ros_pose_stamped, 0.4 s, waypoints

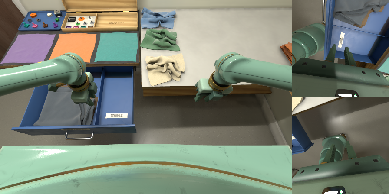R 362 -236 914, 1 6 -100, 1 -100 -6, 33. L 360 233 911, 0 3 -100, 100 -1 0, 26. Base. Head 0 63. Camera 101 4 1441, 46 0 -89, 0 -100 0
right_pose: {position: {x: 0.3617, y: -0.2364, z: 0.9136}, orientation: {x: -1.000, y: -0.003, z: -0.004, w: 0.031}}
right_gripper: {position: 0.0333}
left_pose: {position: {x: 0.3598, y: 0.2334, z: 0.9114}, orientation: {x: -0.709, y: -0.705, z: -0.013, w: 0.012}}
left_gripper: {position: 0.0265}
base: {forward: 0.0000, left: 0.0000, turn_left: 0.000}
head: {pan: 0.000, tilt: 1.098}

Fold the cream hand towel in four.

right_pose: {position: {x: 0.3630, y: -0.2388, z: 0.9124}, orientation: {x: -0.999, y: -0.003, z: -0.004, w: 0.033}}
left_pose: {position: {x: 0.3610, y: 0.2310, z: 0.9116}, orientation: {x: -0.709, y: -0.705, z: -0.013, w: 0.014}}
base: {forward: 0.0314, left: -0.0533, turn_left: 0.000}
head: {pan: 0.000, tilt: 1.096}
